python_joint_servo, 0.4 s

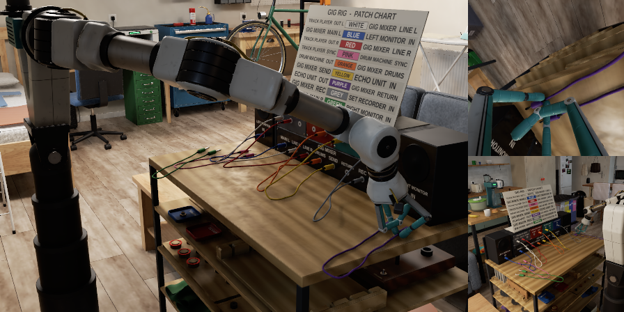R joints 84 65 -111 66 106 -41 -128, 648 -616 -11, 40 9 -91, -52 84 -15, 28, tips 0 -10 176, -38 -22 123, -6 5 173. Torso joints 424. Base. Camera -212 -1421 569, 45 84 -31, 88 -48 -2
arm.servo_j([1.458, 1.127, -1.934, 1.149, 1.852, -0.708, -2.236])
arm.gripper.move(0.028)
arm.move_thumb(0.000, -0.010, 0.176)
arm.move_index(-0.038, -0.022, 0.123)
arm.move_middle(-0.006, 0.005, 0.173)
torso.move(0.424)
base.move(0.000, 0.000, 0.000)

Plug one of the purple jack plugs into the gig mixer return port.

arm.servo_j([1.614, 1.211, -2.004, 1.300, 1.774, -0.772, -2.127])
arm.gripper.move(0.013)
arm.move_thumb(0.000, -0.008, 0.176)
arm.move_index(-0.037, -0.022, 0.123)
arm.move_middle(-0.003, 0.000, 0.170)
torso.move(0.423)
